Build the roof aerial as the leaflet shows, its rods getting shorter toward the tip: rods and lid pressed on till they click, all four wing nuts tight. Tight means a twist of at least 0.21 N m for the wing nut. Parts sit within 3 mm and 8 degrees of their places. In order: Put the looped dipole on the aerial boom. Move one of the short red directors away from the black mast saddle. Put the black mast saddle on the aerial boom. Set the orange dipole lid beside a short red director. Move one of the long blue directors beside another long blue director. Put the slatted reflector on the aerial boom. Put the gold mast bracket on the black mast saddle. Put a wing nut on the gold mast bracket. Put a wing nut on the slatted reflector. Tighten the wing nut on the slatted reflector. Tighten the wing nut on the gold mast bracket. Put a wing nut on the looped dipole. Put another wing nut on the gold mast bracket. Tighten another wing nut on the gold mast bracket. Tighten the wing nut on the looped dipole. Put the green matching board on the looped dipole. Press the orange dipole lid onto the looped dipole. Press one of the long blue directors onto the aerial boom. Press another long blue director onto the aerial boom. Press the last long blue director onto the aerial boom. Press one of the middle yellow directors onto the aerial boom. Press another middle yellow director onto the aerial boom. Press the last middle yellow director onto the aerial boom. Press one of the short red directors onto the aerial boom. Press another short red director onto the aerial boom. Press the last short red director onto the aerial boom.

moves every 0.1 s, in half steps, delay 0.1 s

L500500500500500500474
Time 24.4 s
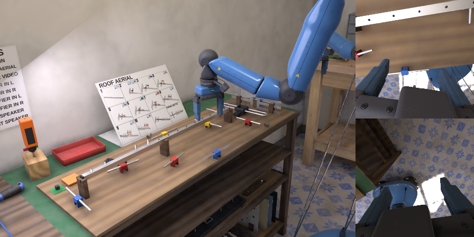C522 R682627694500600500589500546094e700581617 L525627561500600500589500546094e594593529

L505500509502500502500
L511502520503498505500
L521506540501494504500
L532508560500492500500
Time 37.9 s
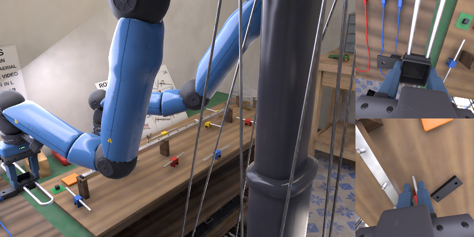C522 R431648512500600500443500582014e509582497 L387625450495600502569502572049e460592420

R502538500
R500526500
R500512500
R502504500
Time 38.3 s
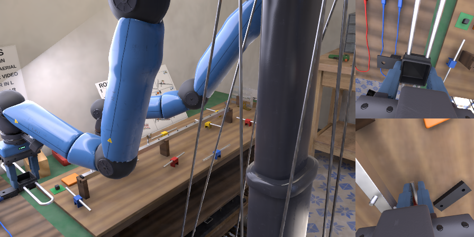C522 R432656512500600500444500583014e508581498 L387625450495600502569502572049e460592420

hold
hold
R500498500500500500486
hold
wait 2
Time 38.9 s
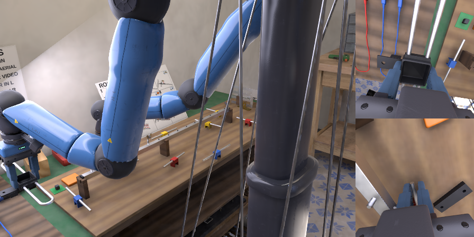C522 R432657512500600500443500583014e508581498 L387625450495600502569502572049e460592420

hold
hold
hold
R500492500
R500482502
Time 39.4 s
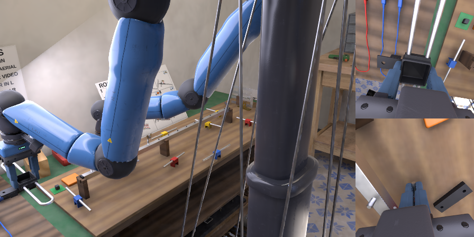C522 R432657512500600500443500583007e508581498 L387625450495600502569502572049e460592420

R496468510
R494458521500498500500
R508460548500494500500
R523470577500488500500
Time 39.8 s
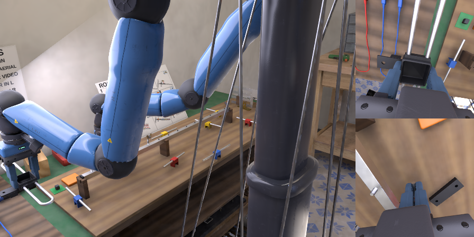C522 R431650514500600500443500582007e508581499 L387625450495600502569502572049e460592420

R534486597500482500500
R537496606500480500500
R534508597500482500500
R527518578502486500500
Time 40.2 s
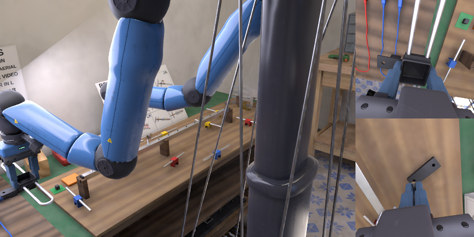C522 R437646534500600499433500575007e512582506 L387625450495600502569502572049e460592420

R515530543502492500500
R506536513
R502524500
R500508498
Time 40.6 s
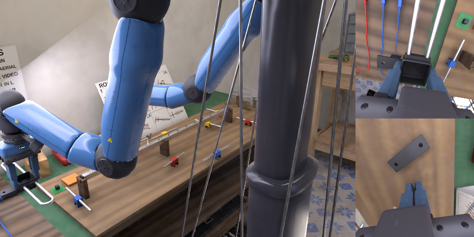C522 R441653545500600500428500570007e512581511 L387625450495600502569502572049e460592420

hold
hold
hold
R500502500
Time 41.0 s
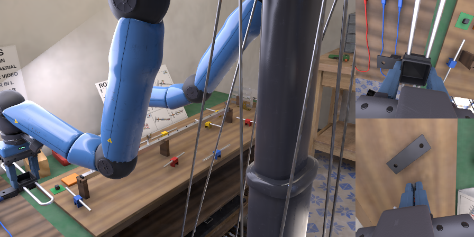C522 R441654545500600500428500570007e512581511 L387625450495600502569502572049e460592420

R500504500
R500506500
R500508498500498498500
R500508498
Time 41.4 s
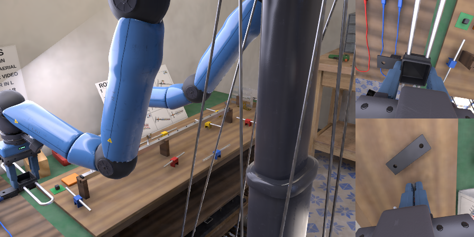C522 R441655545500600500428500570007e512581511 L387626450495600502569502572049e460592420

R500508500
R500508500
R500504500
R500498500
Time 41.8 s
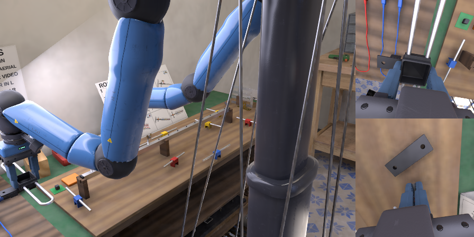C522 R441657545501600500428500569007e511580511 L387625450495600502569502572049e460592420

hold
hold
hold
hold
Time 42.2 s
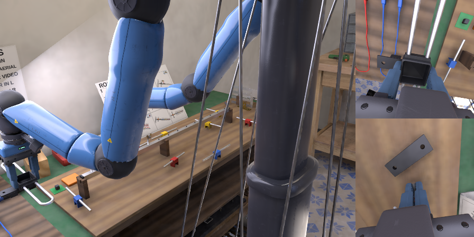C522 R441656545500600500428500569007e511580511 L387625450495600502569502572049e460592420

hold
R500500500500500500539
hold
hold
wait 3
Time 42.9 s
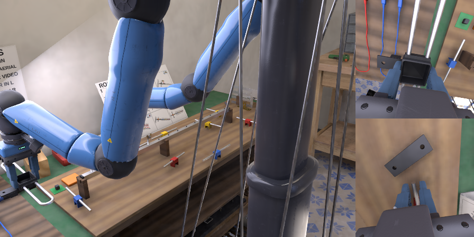C522 R441657545500600500428500569026e511580511 L387625450495600502569502572049e460592420

hold
hold
R502498500
R500490500500502500500
R498482498500508500500
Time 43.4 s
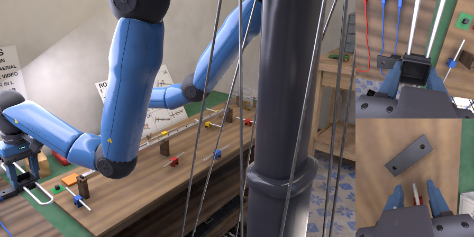C522 R441656545501600500428500569046e511580511 L387625450495600502569502572049e460592420

R495478493500520500500
R490478486500536500500
R483480481500554500500
R480484476500570500500
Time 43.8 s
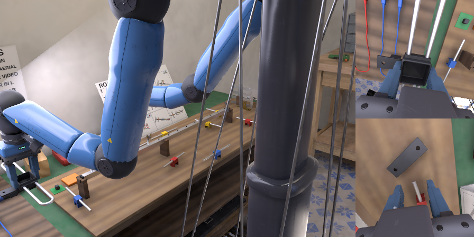C522 R440652544500600500440500580046e511580510 L387625450495600502569502572049e460592420

R476490474500580500500
R476496472500584500500
R478498474500576500500
R483498479500562500500
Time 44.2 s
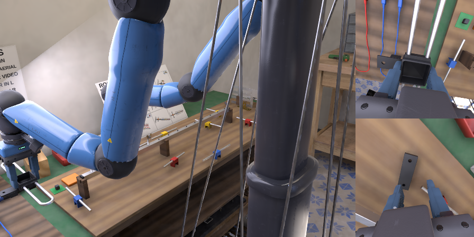C522 R435650538501600500494500600046e508579509 L387625450495600502569502572049e460592420

R488496486500544500500
R493498491500526500500
R497500495500512500500
R500500500
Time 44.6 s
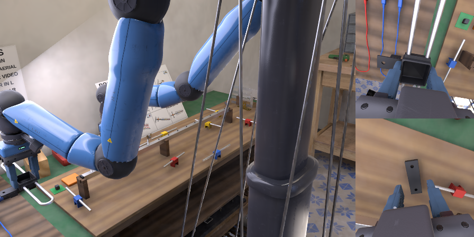C522 R432650534501600500529500596046e505577508 L387625450495600502569502572049e460592420

hold
hold
R500508500500500502500
R500520500
